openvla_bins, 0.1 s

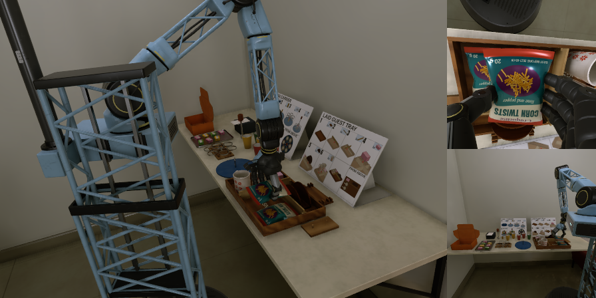R 177 152 1347, 5 81 58, -35 -53 77, 78, tips 0 -55 176, 30 46 178, 0 46 178, -30 46 178. Base. Camera 822, -12 -91 -40

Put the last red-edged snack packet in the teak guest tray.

124 125 139 129 128 128 127 128 128 128 128 128 128 128 128 128 128 128 128 128 128 128
